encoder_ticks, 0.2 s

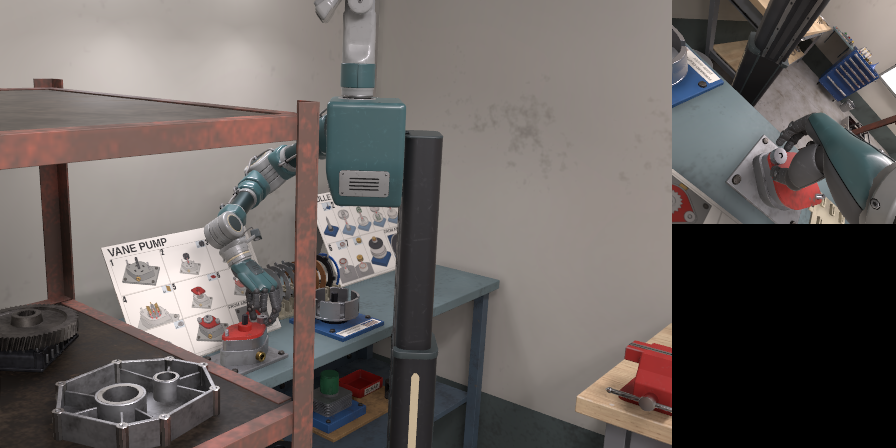R joints 56 39 -98 113 90 -66 -82, 260 -25 95, 2 0 -100, -87 49 -1, 30, tips 15 24 125, 24 69 126, 6 69 126, -10 40 65, -21 39 59. Torso joints 899. Base. Camera 50 1605 706, 3 -97 -23, -100 -3 3
2688,2490,937,3337,3077,1298,1113,30,15,24,125,24,69,126,6,69,126,-10,40,65,-21,39,59,899,0,0,2048

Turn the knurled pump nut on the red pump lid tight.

2728,2389,898,3285,3105,1142,907,16,15,32,125,24,62,126,6,63,125,-10,40,66,-21,39,59,899,0,0,2048
